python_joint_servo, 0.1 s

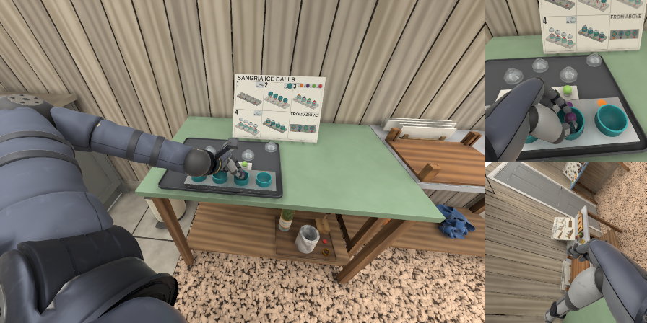R joints 54 73 12 137 60 -95 148, 421 -355 495, 89 45 7, 45 -85 -29, 96, tips 15 -12 123, 21 106 124, 4 106 125, -13 107 122, -28 104 102. L joints -43 106 20 131 25 -48 139, 501 315 64, 38 -43 -82, -75 -66 0, 6, tips 15 -31 124, 16 -59 125, 7 -45 62, -10 -42 56, -21 -42 51. Torso joints 595. Base. Head 34 41. Camera 120 48 515, 63 42 -65, 56 -83 0
right.servo_j([0.947, 1.271, 0.202, 2.397, 1.043, -1.653, 2.587])
right.gripper.move(0.096)
right.move_thumb(0.015, -0.012, 0.123)
right.move_index(0.021, 0.106, 0.124)
right.move_middle(0.004, 0.106, 0.125)
right.move_ring(-0.013, 0.107, 0.122)
right.move_little(-0.028, 0.104, 0.102)
left.servo_j([-0.748, 1.846, 0.343, 2.284, 0.445, -0.832, 2.418])
left.gripper.move(0.006)
left.move_thumb(0.015, -0.031, 0.124)
left.move_index(0.016, -0.059, 0.125)
left.move_middle(0.007, -0.045, 0.062)
left.move_ring(-0.010, -0.042, 0.056)
left.move_little(-0.021, -0.042, 0.051)
torso.move(0.595)
base.move(0.000, 0.000, 0.000)
head.move(0.595, 0.710)

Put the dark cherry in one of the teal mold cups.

left.servo_j([-0.767, 1.847, 0.347, 2.280, 0.425, -0.831, 2.433])
left.gripper.move(0.000)
left.move_thumb(0.015, -0.032, 0.124)
left.move_index(0.016, -0.058, 0.125)
